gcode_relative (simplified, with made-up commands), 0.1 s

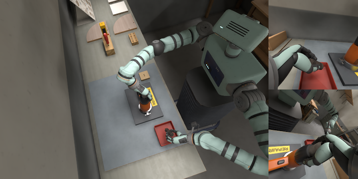R 529 29 1047, -1 1 -100, -69 73 1, 52, tips 13 7 105, 17 72 105, 3 72 105. L 446 248 950, 26 -72 -64, -94 -34 0, 15, tips 13 -24 104, 17 -51 105, 3 -54 106. Base. Camera 617 421 1894, -4 -47 -88, -96 25 -9

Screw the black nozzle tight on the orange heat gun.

T1 G91 G1 X0.0 Y-0.5 Z0.0 A0.0 B0.0 C0.0 S52.4
T2 G91 G1 X-0.1 Y-0.4 Z0.1 A0.0 B0.0 C0.0 S0.6
